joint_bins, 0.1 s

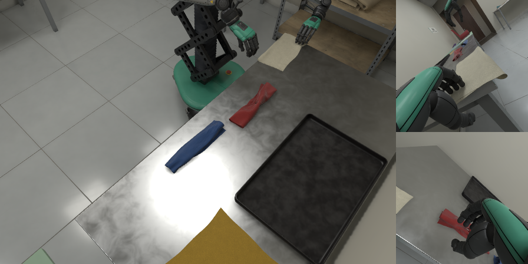R joints 52 88 -61 126 46 -44 50, 474 -303 165, 17 1 -98, 98 11 17, 33, tips 15 23 124, 21 71 125, 4 71 125, -13 72 122, -27 74 110. L joints 42 28 -40 52 114 -71 -98, 526 120 -5, 5 -50 -86, -8 86 -50, 56, tips 15 -12 125, 21 -83 126, 4 -84 125, -13 -82 121, -28 -83 109. Torso joints 291. Base. Camera 1024 -1214 1042, -39 42 -82, 73 68 0

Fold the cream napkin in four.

128 128 128 128 128 128 128 89 128 128 128 128 128 128 128 128 128 128 128 128 128 128 128 128 128 128 127 128 128 128 134 128 125 128 128 129 128 128 128 128 128 131 128 128 130 128 128 128 128 128
